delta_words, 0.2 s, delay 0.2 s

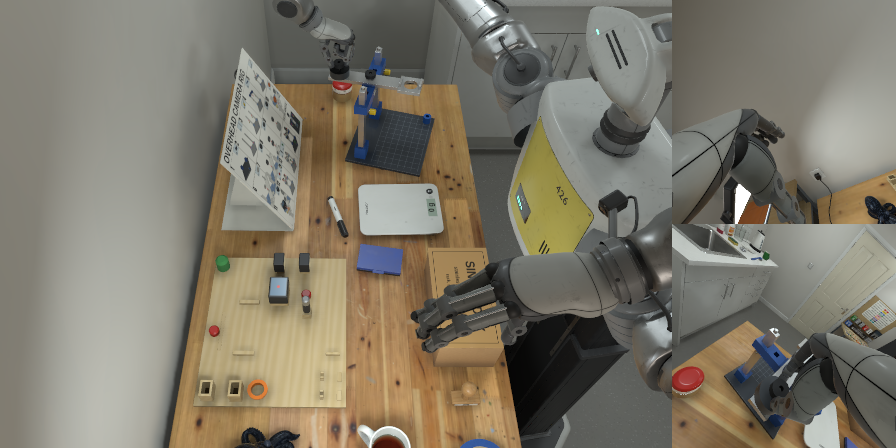R 6 976 1254, 5 100 -1, 100 -5 4, 12, tips 15 30 134, 19 69 136, 7 48 68, -11 46 60. L 144 570 279, -48 87 -11, 86 49 15, 104, tips 9 10 133, 25 -112 135, 6 -113 135, -11 -113 131. Base. Camera 1229, 0 81 59, 100 0 0

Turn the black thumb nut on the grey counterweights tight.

R right 1 cw 2 close 12t506533487i503471488m500499500r500500500 L right 1 B500500500
